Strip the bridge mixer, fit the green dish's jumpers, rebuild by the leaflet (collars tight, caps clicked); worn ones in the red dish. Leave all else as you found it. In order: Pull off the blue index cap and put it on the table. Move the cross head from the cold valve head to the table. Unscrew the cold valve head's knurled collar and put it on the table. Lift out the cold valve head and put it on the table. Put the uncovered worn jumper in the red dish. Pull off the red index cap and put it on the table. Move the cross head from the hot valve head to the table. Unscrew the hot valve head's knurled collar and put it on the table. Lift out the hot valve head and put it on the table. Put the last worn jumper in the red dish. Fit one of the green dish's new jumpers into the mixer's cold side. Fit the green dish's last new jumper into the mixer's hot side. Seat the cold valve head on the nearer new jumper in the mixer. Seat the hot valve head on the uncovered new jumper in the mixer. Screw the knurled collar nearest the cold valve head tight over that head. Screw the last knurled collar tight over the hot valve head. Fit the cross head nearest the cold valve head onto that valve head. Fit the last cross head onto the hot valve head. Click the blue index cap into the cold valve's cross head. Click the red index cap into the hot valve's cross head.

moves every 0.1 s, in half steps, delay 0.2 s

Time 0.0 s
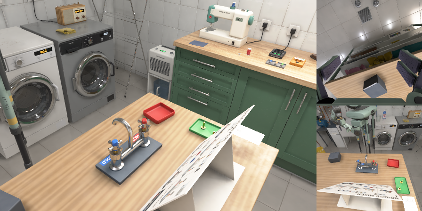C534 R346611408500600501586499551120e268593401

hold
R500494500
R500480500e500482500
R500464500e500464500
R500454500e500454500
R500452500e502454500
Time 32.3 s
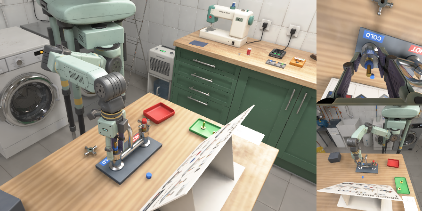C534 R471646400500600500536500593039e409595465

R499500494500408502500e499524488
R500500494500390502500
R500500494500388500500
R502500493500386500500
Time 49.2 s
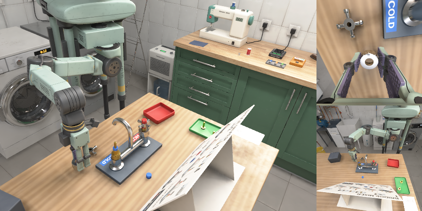C534 R441658398500600500569500427038e389610471

hold
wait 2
R500506500
R500514500
R500516500
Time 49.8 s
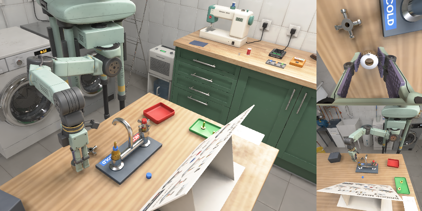C534 R441658398500600500566500425038e389610471

R500514500
R500510500
R500508500500500500512
hold
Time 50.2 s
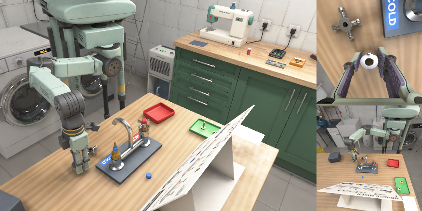C534 R441661398500600500566500425038e389611471

hold
hold
hold
hold
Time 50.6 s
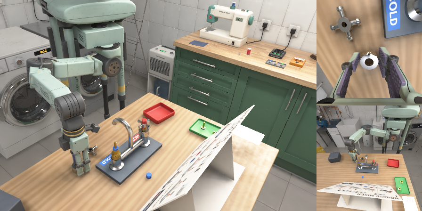C534 R441662398500600500566500425048e388612471

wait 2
R500482500
R504462501500504500482
R517438502500520498500
R534422504500540498500
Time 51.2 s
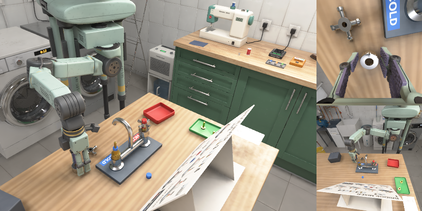C534 R441661398500600500566500425050e389611471

R555414505498560500500
R567418505500574500500
R576418505500584500500
R575424503500588500500
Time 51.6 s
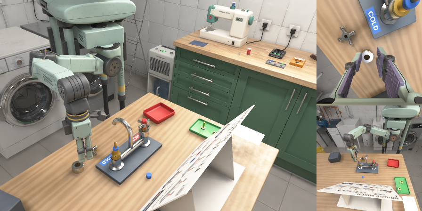C534 R448646399500600500543500410032e394602470

R573438504500588498500
R563462505500582498500
R546482503498574500500
R532494502498562500500e521498493
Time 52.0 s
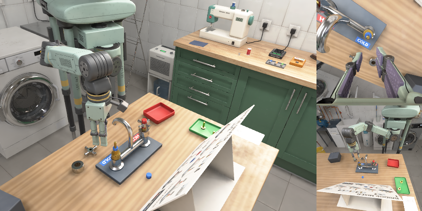C534 R464629400500600500481500402032e409592467

R516498500500538498500e508510492
R504500499e501508496
hold
hold
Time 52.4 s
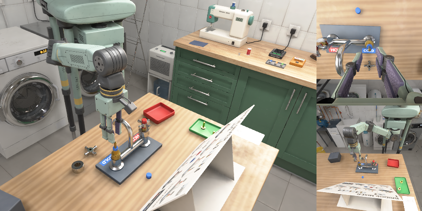C534 R472627400500600500441500420032e414590466

R500516500
R500532500
R500546500
R500554500
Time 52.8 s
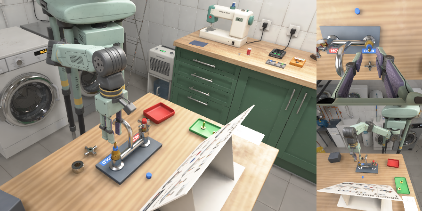C534 R472628400500600500440500420032e414591466

R500548498
R500536500
R500524500
R500516500
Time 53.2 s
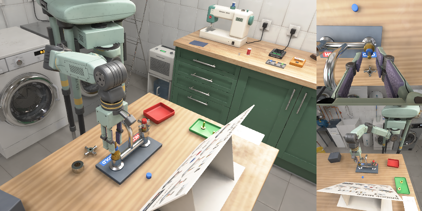C534 R471638400500600500440500420032e411595465

hold
hold
R500500500500500500468
hold
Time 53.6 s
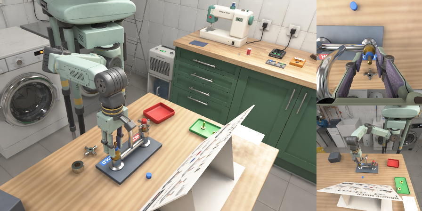C534 R472642400500600500440500420032e409597464

hold
hold
hold
hold
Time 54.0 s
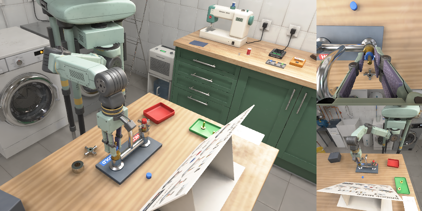C534 R472642400500600500440500420019e409597464

hold
hold
hold
hold
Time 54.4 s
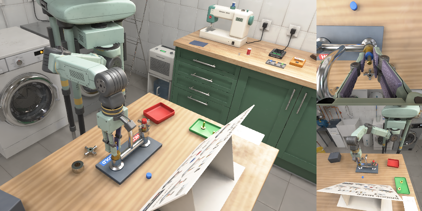C534 R472642400500600500440500420017e409597464

R500484500
R500466500
R500448500
R498442499
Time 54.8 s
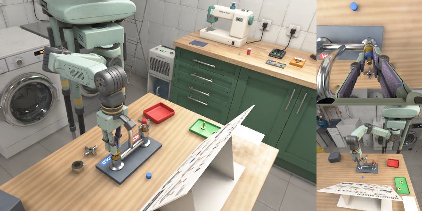C534 R472640400500600500440500420017e410596464

R489462490
R480490478
R468528465
R459558455
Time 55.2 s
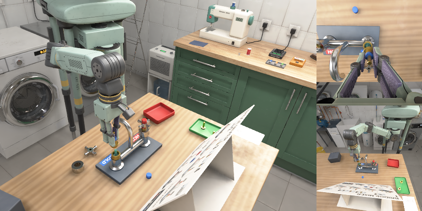C534 R470631399500600500440500420017e413592465

R457574453
R455578454
R461568460
R466556465
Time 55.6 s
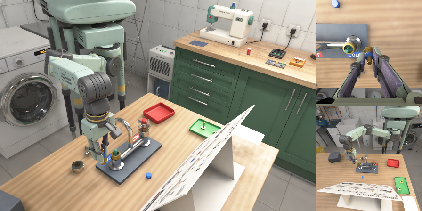C534 R461645388500600501440500420017e411601462

R479538476
R488522486
R495508495
R498502499
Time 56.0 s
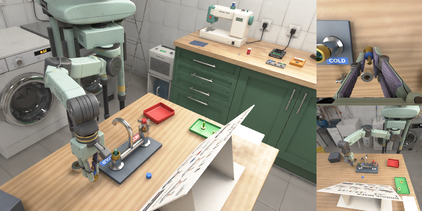C534 R456654383500600500440500420017e410605460

hold
hold
R500506500
R500514500
R500516500
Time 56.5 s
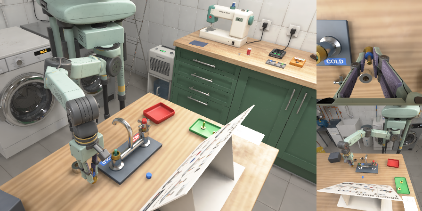C534 R455655382500600500440500420017e410606460

R500514500
R500510500
R500508500500500500512
hold
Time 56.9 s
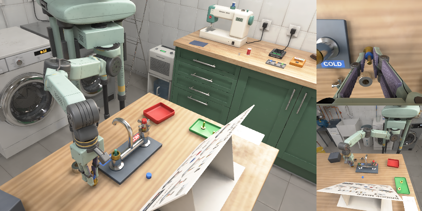C534 R455659382500600500440500420017e409608460

hold
hold
hold
hold
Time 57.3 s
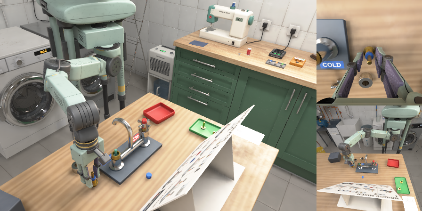C534 R455659382500600500440500420029e409608460

R500486500
R500468500
R500444502
R503426505500500500493
R517430516
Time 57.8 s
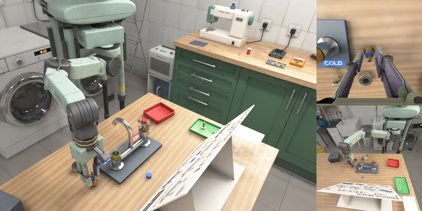C534 R455656382500600500440500420029e410606460

R531442531
R545454548
R554462558
R551476555
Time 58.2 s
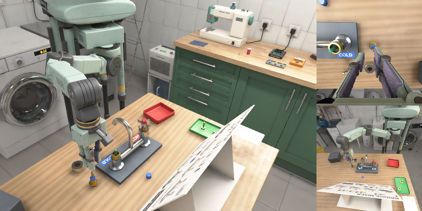C534 R459642386500600500440500420022e412600462

R543486547
R528494530
R517498518
R508500508
